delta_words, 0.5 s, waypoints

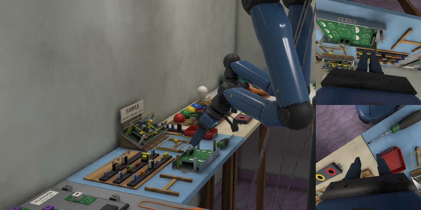R 318 540 2027, 0 100 0, -70 0 -71, 46. L 131 547 1632, -49 85 19, -43 -5 -90, 12. Base. Camera 650, 0 24 97, 100 1 0

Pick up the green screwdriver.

R left 14 down 15 near 51 cw 32 L left 97 up 18 away 149 tipnear 9 ccw 1 tipright 25 open 48 B500500500
